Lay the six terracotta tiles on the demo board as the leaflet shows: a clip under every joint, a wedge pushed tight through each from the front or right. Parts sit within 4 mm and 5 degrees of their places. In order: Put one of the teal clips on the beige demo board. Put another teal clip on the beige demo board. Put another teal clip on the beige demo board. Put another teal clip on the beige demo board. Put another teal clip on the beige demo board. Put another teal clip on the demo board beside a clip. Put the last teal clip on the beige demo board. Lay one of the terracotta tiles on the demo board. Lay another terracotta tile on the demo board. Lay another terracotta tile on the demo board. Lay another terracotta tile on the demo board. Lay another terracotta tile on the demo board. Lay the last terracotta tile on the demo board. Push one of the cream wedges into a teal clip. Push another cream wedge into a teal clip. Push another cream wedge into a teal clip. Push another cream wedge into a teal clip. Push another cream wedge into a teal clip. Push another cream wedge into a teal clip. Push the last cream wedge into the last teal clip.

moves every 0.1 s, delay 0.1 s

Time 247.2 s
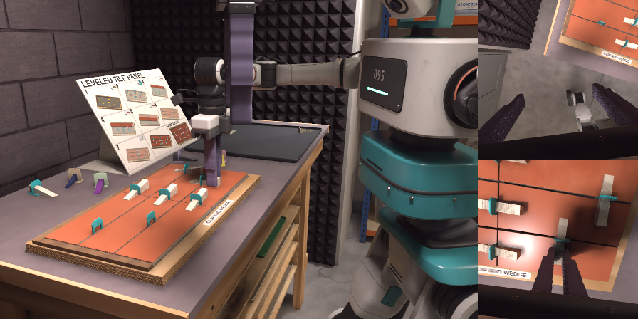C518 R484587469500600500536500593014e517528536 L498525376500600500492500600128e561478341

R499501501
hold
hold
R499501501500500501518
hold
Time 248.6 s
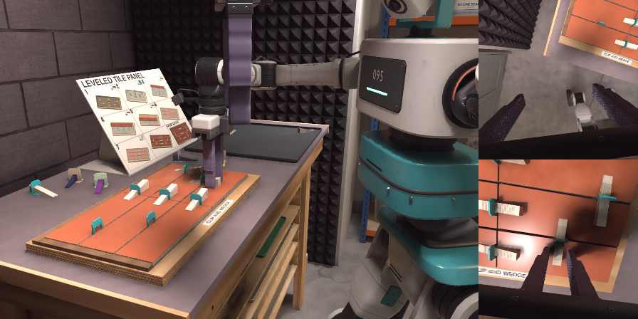C518 R483586469499600500536500593032e517527536 L498525376500600500492500600128e561478341

R504477507500503500503
R508481517500507500500
R513489527500511499507
R518495538500515499500
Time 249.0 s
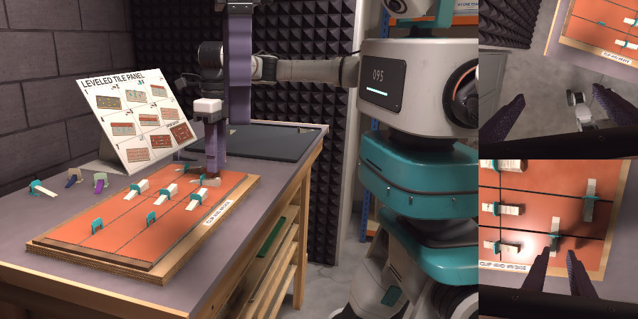C518 R486577475499600500544501590032e520524543 L498525376500600500492500600128e561478341

R522499546500518500507
R525500550500519500500
R526500552500520499500
R526501552500521499500
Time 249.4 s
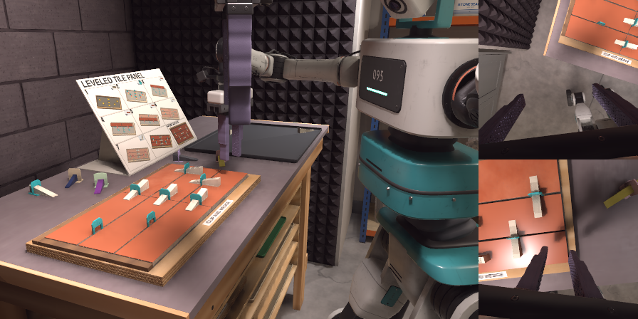C518 R496576495498600500566502575040e533525563 L498525376500600500492500600128e561478341

R525501552501521499500
R525500552501521499500
R526500552500521499500
R526500553500520499500
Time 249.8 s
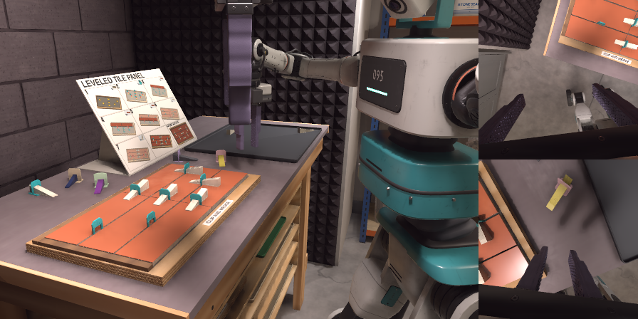C518 R508576519498600500587501549040e555525580 L498525376500600500492500600128e561478341

R525500553500520499500
R525500552500520499500
R525500552501520499500
R525500552501521499500
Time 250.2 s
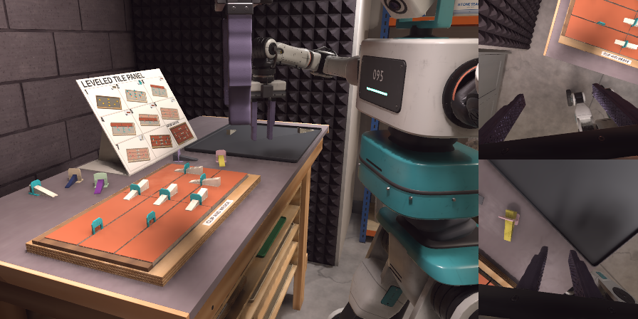C518 R519576542499600500598501520040e582523588 L498525376500600500492500600128e561478341

R525500552500521499500e553496502
R525500552500520499500e549498498
R525500552501520500500e544500495
R525500552501521500500
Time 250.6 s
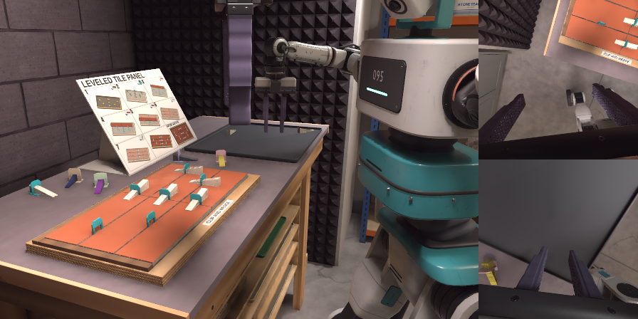C518 R531576565499600499599501488040e604521587 L498525376500600500492500600128e561478341

R525500552501520499500
R526501552501520499500
R525500552501521500500e524499492
R525500552501521500500e519501493
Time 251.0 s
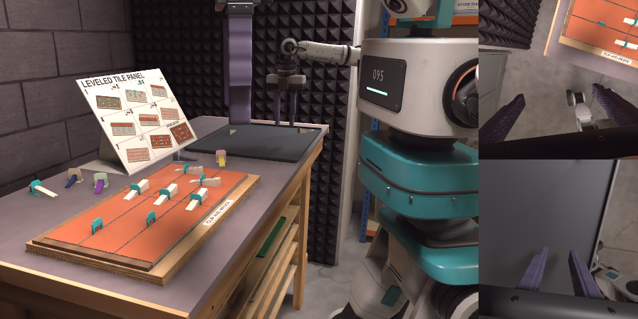C518 R542577589500600500590500457040e618520583 L498525376500600500492500600128e561478340

R525500552500520500500e512499495
R525500552500520500500e507499497
R524500551501520499500
R522501546501518499500
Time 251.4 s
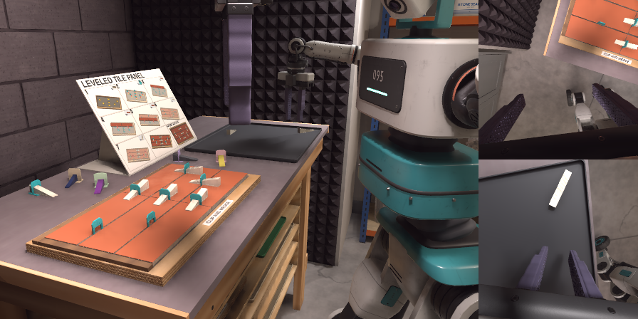C518 R554577612499600499572500431040e622520581 L498525376500600500492500600128e561478341

R518503539501515500500
R513509529502511500500
R508514518502507500500
R503513509501504500500
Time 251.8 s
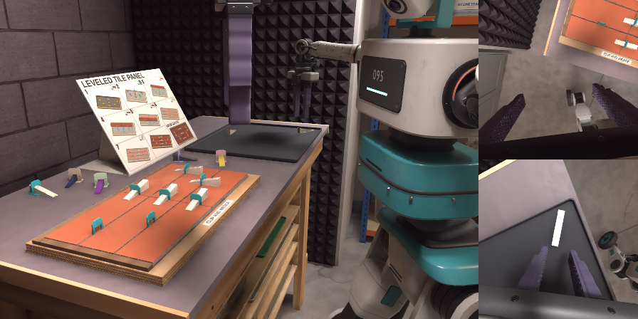C518 R561579626500600499557500418040e621519582 L498525376500600500492500600128e561478341

R501509503e499505501
R499505501
hold
hold
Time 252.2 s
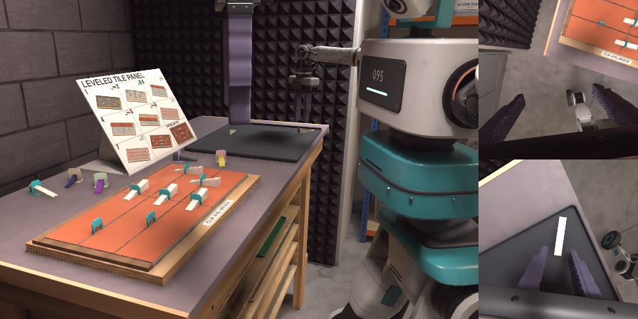C518 R562583629499600500554500416040e621521582 L498525376500600500492500600128e561478341

R500500499
hold
hold
R501502500500500500485
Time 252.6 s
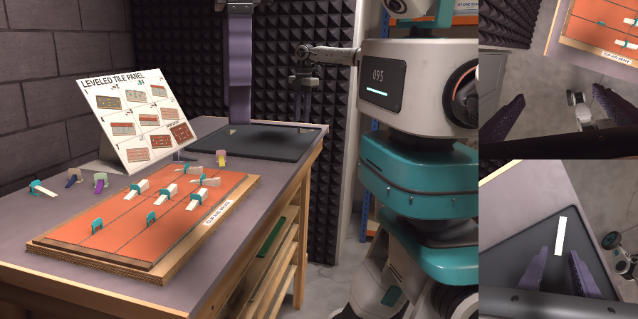C518 R562583629500600500554500416040e621521582 L498525376500600500492500600128e561478341

R501506500
R501511500
R500515500
R500517500
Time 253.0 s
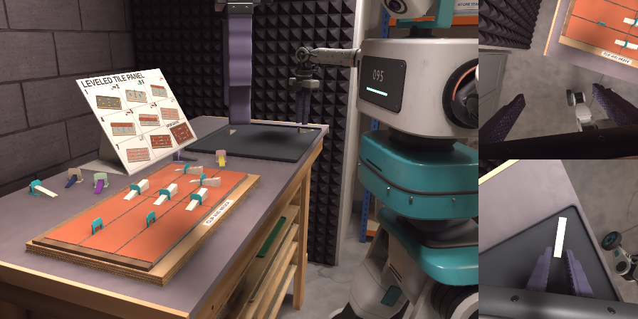C518 R562586629500600500554500416025e621521582 L498525376500600500492500600128e561478341

R500516500
R500512500
R500507500
hold
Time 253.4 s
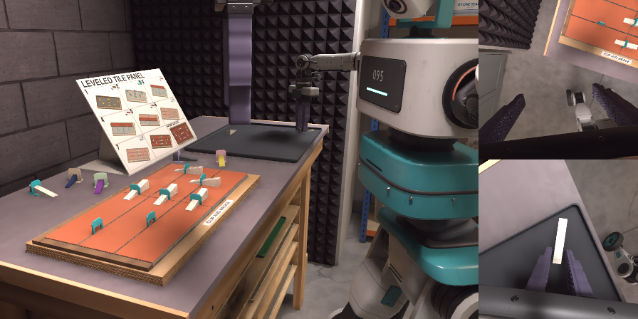C518 R562593628500600500554500416025e621522582 L498525376500600500492500600128e561478341

R500501500500500499500
R500500500500500499475
hold
hold
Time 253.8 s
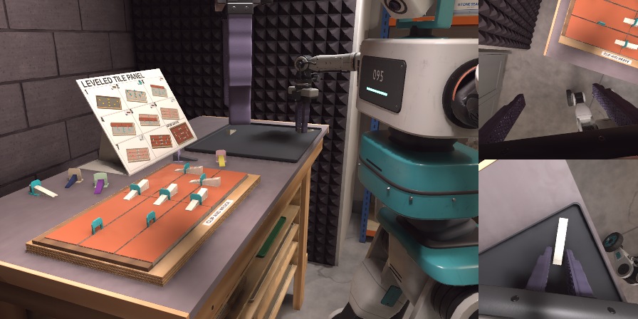C518 R562593629500600500554500416025e621521582 L498525376500600500492500600128e561478341

hold
hold
hold
hold
R500496500
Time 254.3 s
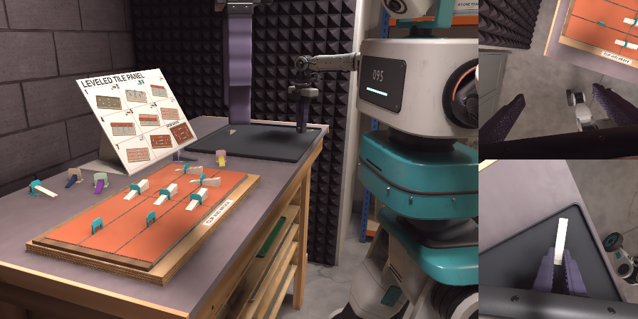C518 R562593629500600500554500416014e621521582 L498525376500600500492500600128e561478341

R500491500
R500483500e500499500
R500476500e500500500
R500472500
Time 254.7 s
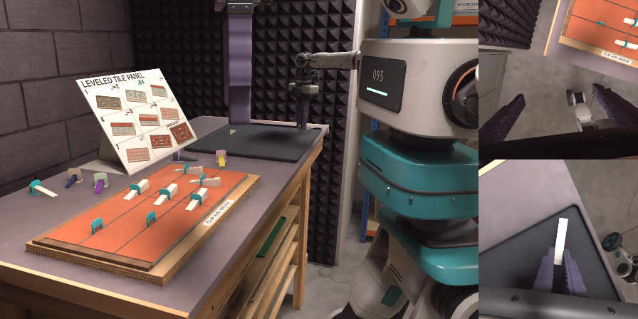C518 R562589629500600500554500416014e621521582 L498525376500600500492500600128e561478341

R500474500
R500481500
R500488500
hold
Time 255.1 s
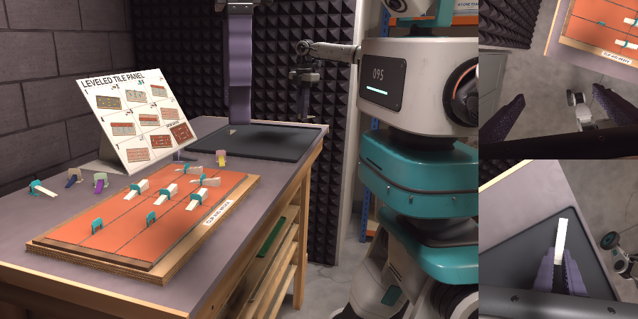C518 R562577629500600500554500416014e620519582 L498525376500600500492500600128e561478340

R500499500
hold
hold
B504500503
B515500511
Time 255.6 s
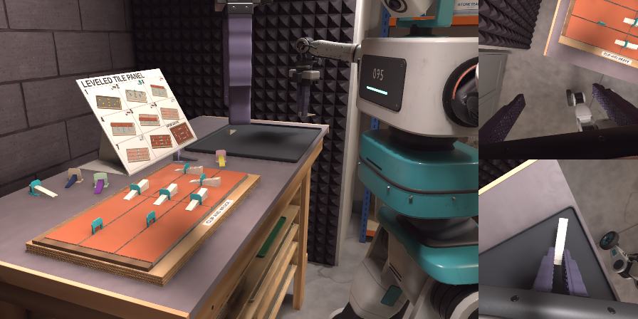C518 R562577629500600500554500416014e620519582 L498525376500600500492500600128e561478340

B530501521
R496500499 L497502499 B544501531
B552501536
L499501499 B552502537
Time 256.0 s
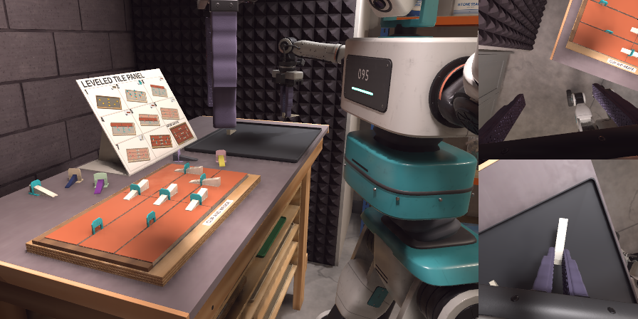C518 R534577623500600500561500420014e590519581 L489525366500600500485500599128e553478335

B547502533
B537501526
B523500516
R503501501 L501499502
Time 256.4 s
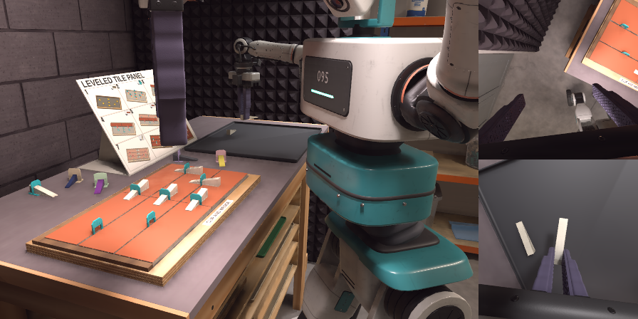C518 R499577613501600500568500426014e562519577 L478525353500600500476500597128e546478328

R503500501
hold
hold
hold
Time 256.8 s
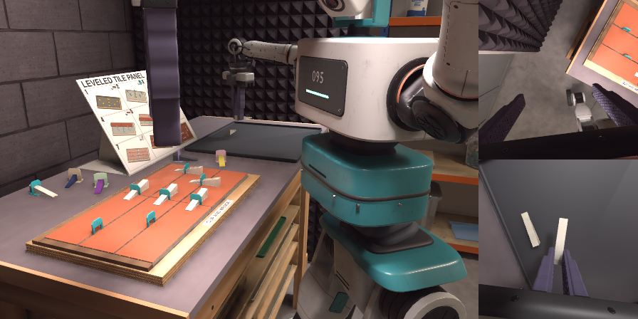C518 R499577613500600500568500426014e563519577 L479525353500600500476500597128e546478329

R500500500
L501499500
hold
hold
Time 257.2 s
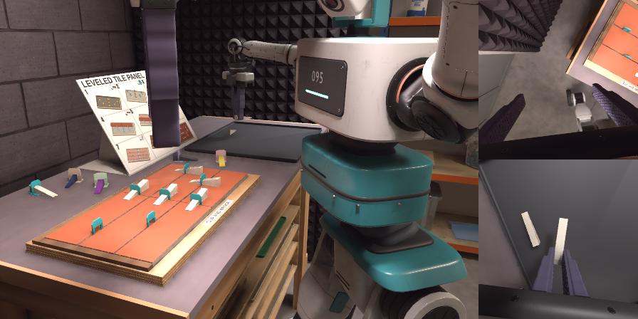C518 R498577613500600500568500427014e563519577 L478525353500600500475500597128e546478329

hold
R498500495500498500500
R495500488500496500500
R491500478500494500500
R487500468500491500500
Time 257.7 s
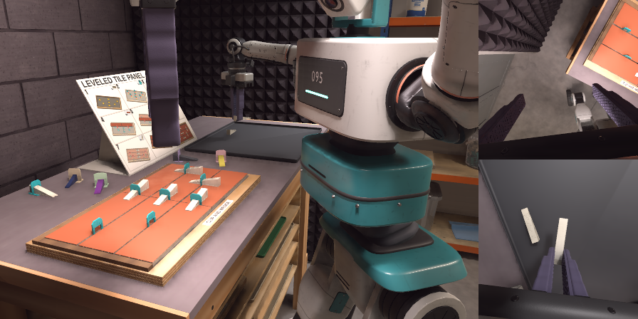C518 R497577609500600501571500429014e564519577 L478525353500600500475500597128e546478329

R483500457499487500500
R480500449499485500500e492504502
R480500446499484500500e491504502
R481500445499484500500e485503503
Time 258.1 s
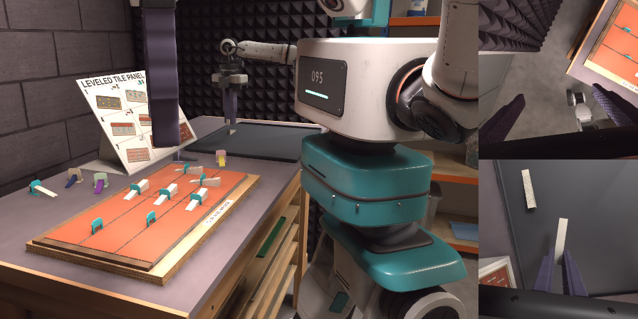C518 R490577592500600501582500443014e562519577 L478525353500600500475500597128e546478329

R482500445499484500500
R483500445499484500500
R484500444499484500500
R485500444499484500500
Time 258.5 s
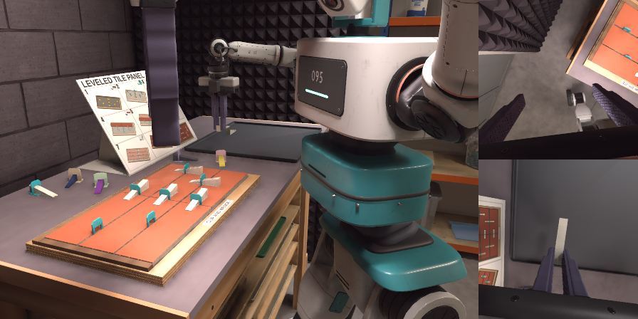C518 R481577565500600501595500468014e552520579 L478525353500600500475500597128e546478329

R486501444499484500500
R487500444499484500500
R488500444499484500500
R489500444499483500500
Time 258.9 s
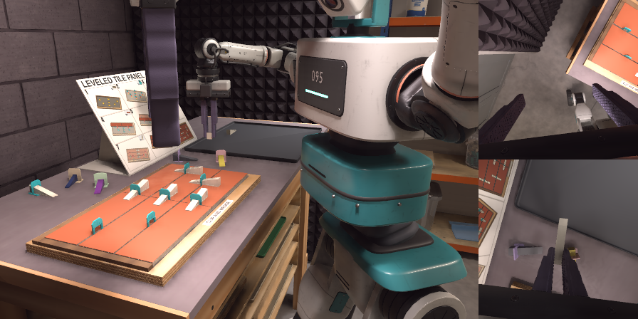C518 R474577539500600501600500492014e535521578 L478525353500600500475500597128e546478329

R491500444499483500500
R492500444499484500500
R492500444499484500500
R493500444499484500500e449503475
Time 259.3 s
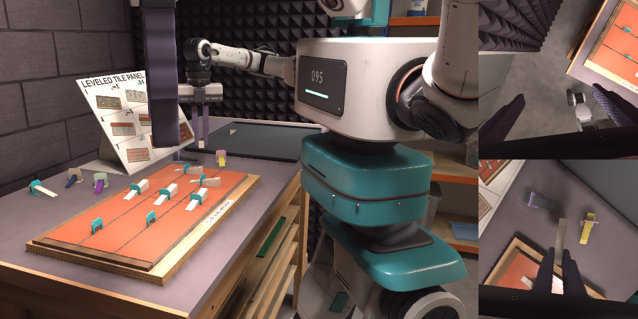C518 R470577514500600501598500518014e512524571 L478525353500600500475500597128e546478329

R495500444499484500500e451500470
R496500443499484500500e453500466
R497500443499484500500
R497500443499484500500
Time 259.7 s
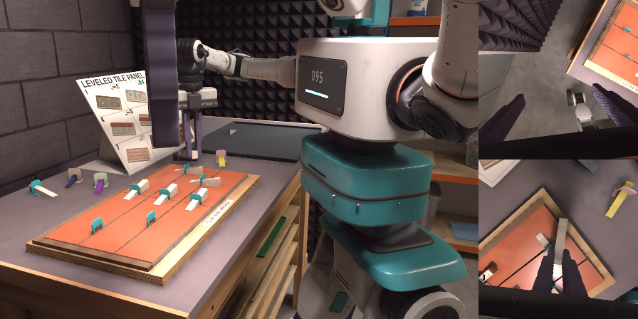C518 R468577492501600500592499539014e495524560 L478525353500600500475500597128e546478329

R498500443499484501500
R500500443499484501500
R501500443499484500500
R502500443499484500500
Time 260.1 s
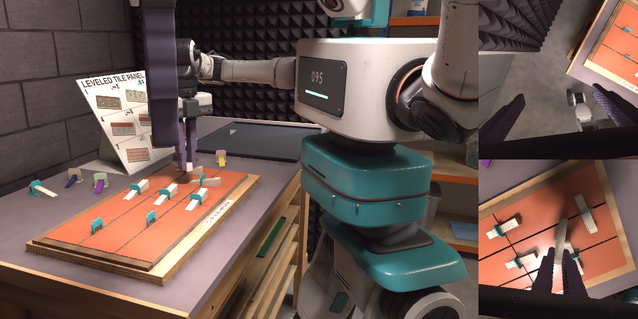C518 R467577463500600500577499563014e475525533 L478525353500600500475500597128e546478329

R503500442499484501500
R504500442499484501500
R505500442499484500500
R505500443499484500500
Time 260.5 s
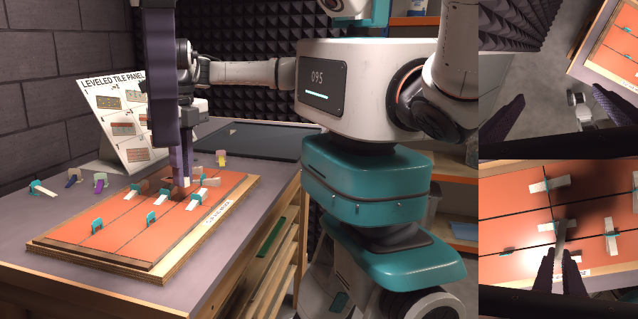C518 R469577437501600501559499581014e468524507 L478525353500600500475500597128e546478329

R505500448499485501500
R505500456499488501500
R504503467499491501500
R503508479499494500500
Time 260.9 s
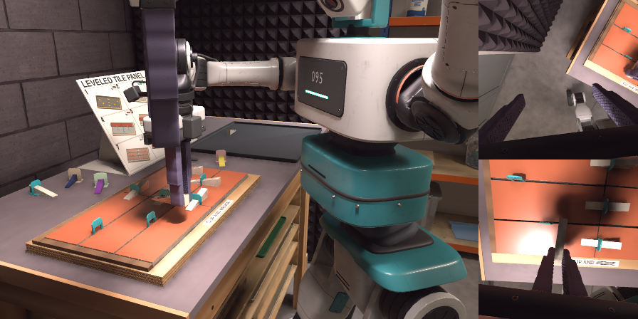C518 R471577416500600501541499591014e469523488 L478525353500600500475500597128e546478329

R501514490499497500500
R500519496
R500517499
R500511501
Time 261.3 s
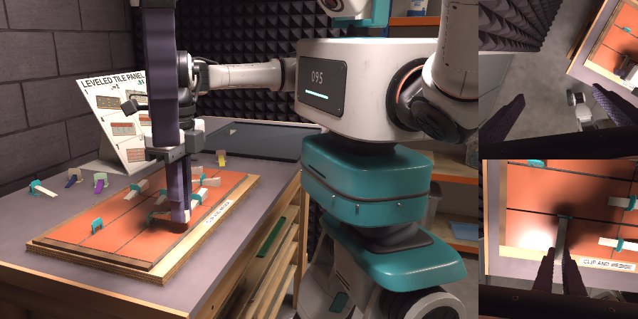C518 R472584411500600500537500593014e470526485 L478525353500600500475500597128e546478329

R499505501
hold
R500500500
hold
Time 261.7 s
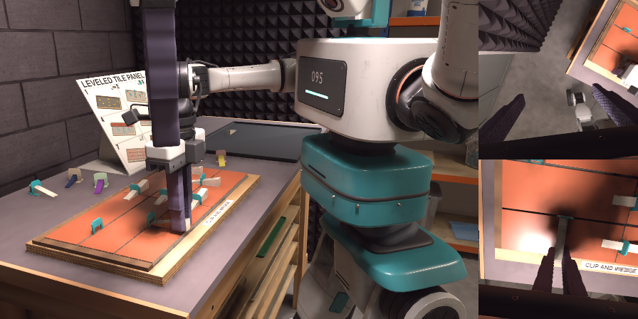C518 R472586411500600500537500593014e470527486 L478525353500600500475500597128e546478329

hold
R503500500
R505500500500499500500
hold
R501500500
hold
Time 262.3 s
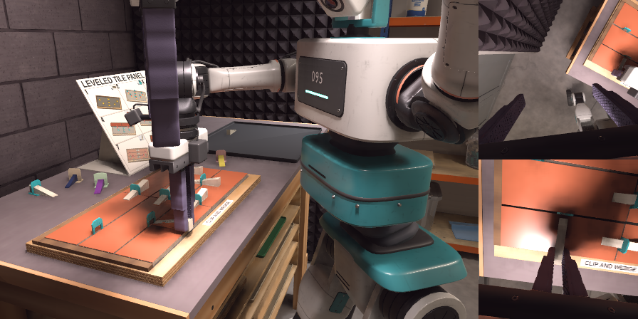C518 R473586411500600500537500593014e470527486 L478525353500600500475500597128e546478329

hold
R499500500
R498500501
R497500501
R496500501
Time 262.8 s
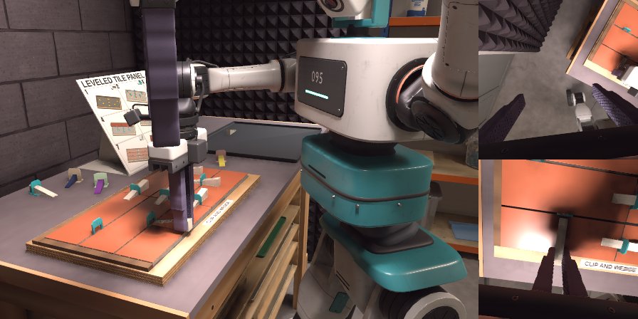C518 R472586412500600500537500593014e470527486 L478525353500600500475500597128e546478329

R495500502
R495500502
R495500502
R495500502
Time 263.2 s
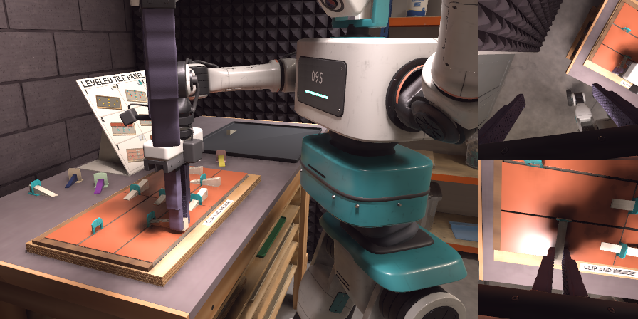C518 R470586413500600500537500593014e470527487 L478525353500600500475500597128e546478329

R495501502
R495501502
R495501502
R495501502
